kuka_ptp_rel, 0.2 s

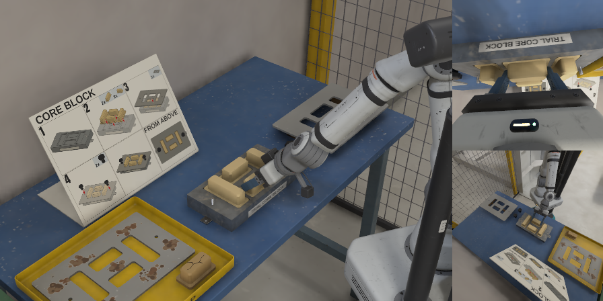R joints -64 7 136 -94 21 120, 337 385 61, 57 37 -74, -53 85 1, 75. Torso joints 357. Base. Camera -894 849 1124, 77 -24 -59, -30 -95 -1

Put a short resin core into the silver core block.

PTP_REL {A1 -0.23, A2 -0.10, A3 0.07, A4 -0.13, A5 0.51, A6 0.04}
GRIP(90.1)
